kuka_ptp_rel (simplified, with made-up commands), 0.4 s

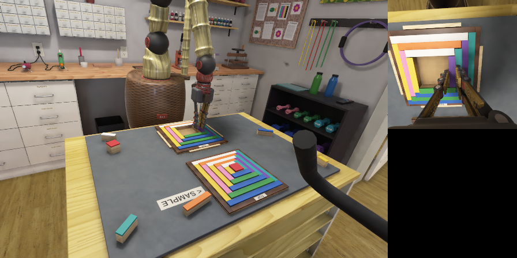R joints -18 7 45 105 -2 22 9, 441 127 917, 0 -1 -100, -17 99 -1, 18. Torso joints 309. Base. Camera 1253 -233 1322, -83 34 -44, 34 94 9

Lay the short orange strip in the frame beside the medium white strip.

PTP_REL {A1 0.15, A2 0.00, A3 -0.08, A4 -0.01, A5 0.26, A6 0.20, A7 -0.38}
GRIP(63.6)
